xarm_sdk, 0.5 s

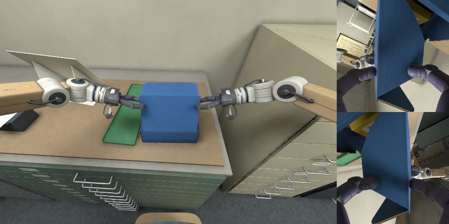R 486 -105 192, 9 94 -34, -86 24 46, 43, tips 0 -29 130, 0 30 131. L 489 91 192, 7 -94 -34, 86 22 -45, 43, tips 0 29 130, 0 -30 131. Base. Head 0 46. Camera 98 0 553, 69 0 -72, 0 -100 0
right.set_servo_cartesian([486.1, -104.7, 192.1, 126.5, 55.5, -154.0])
right.set_gripper_position(290)
right.move_thumb(0.0, -29.3, 130.0)
right.move_index(0.0, 30.3, 130.8)
left.set_servo_cartesian([489.3, 91.2, 192.1, -127.0, 55.6, 152.2])
left.set_gripper_position(289)
left.move_thumb(0.0, 29.2, 130.0)
left.move_index(0.0, -30.3, 130.9)
base.move(0.0, 0.0, 0.0)
head.move(0.0, 45.8)

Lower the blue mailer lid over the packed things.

right.set_servo_cartesian([513.3, -105.1, 159.4, 119.0, 43.6, -160.0])
right.set_gripper_position(276)
right.move_thumb(0.0, -29.8, 130.0)
right.move_index(0.0, 28.3, 130.9)
left.set_servo_cartesian([516.0, 90.4, 160.1, -119.4, 43.4, 157.7])
left.set_gripper_position(277)
left.move_thumb(0.0, 29.8, 130.1)
left.move_index(0.0, -27.8, 129.9)
base.move(0.1, -0.1, 0.0)
head.move(-0.2, 45.7)
